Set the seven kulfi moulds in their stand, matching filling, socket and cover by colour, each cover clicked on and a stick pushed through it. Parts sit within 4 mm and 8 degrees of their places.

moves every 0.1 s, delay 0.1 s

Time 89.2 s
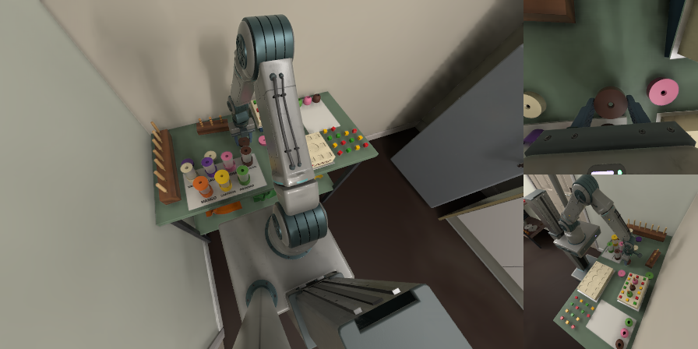C561 R477672392501600497595500533056e502545345

R504453482494500499500
R505461475494500499500
R505471470495500499500
R504483475496500499500
R503492483497500499500
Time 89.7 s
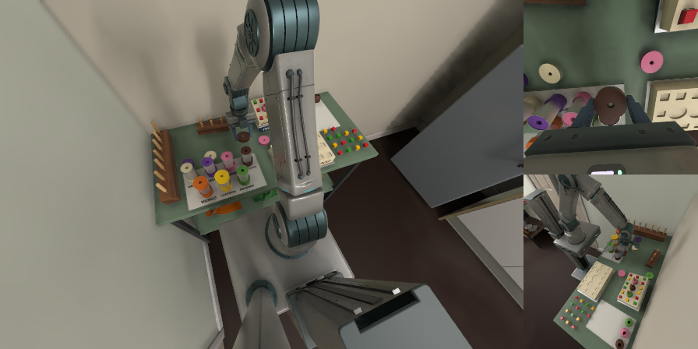C561 R479651380502599488595502532056e507532332

R502498491
hold
hold
hold
hold
R501504493
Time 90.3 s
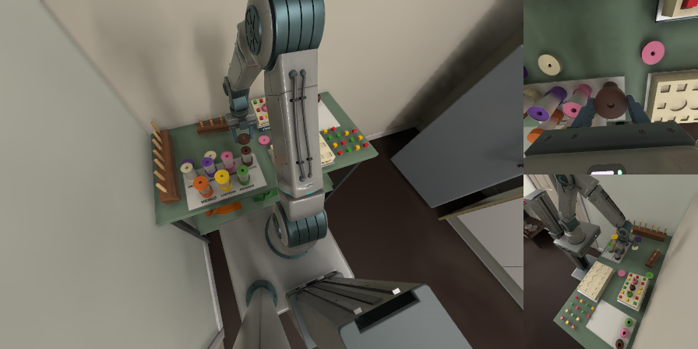C561 R480650377503599486595502532056e508530329

R503508485
R504511480
R504511480
R503509484
R502506488501500500500
